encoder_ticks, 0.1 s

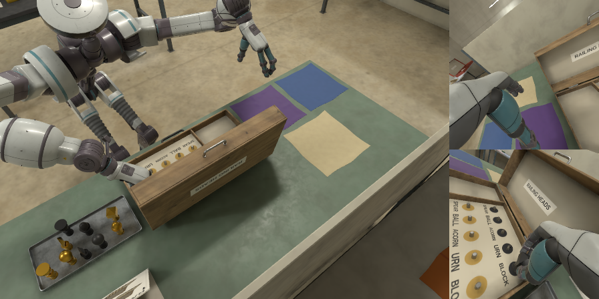R joints -4 128 30 116 96 -28 23, 724 -238 84, 0 2 -100, 85 53 1, 28, tips 21 33 153, 30 81 155, 6 82 155. L joints 120 60 -47 104 71 -98 35, 752 369 308, 0 0 -100, -100 0 0, 119, tips 22 14 152, 30 -130 154, 6 -130 154. Torso joints 280. Base. Camera 1358 -429 1056, -43 43 -79, 74 67 -4
2004,3507,2392,3367,3143,1731,2308,28,21,33,153,30,81,155,6,82,155,3412,2731,1508,3231,2859,935,2444,119,22,14,152,30,-130,154,6,-130,154,280,0,0,2048

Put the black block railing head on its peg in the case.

2002,3508,2390,3367,3135,1736,2314,13,23,58,145,29,63,149,6,75,151,3413,2732,1508,3231,2859,935,2445,119,22,14,152,30,-130,154,6,-130,154,280,0,0,2048
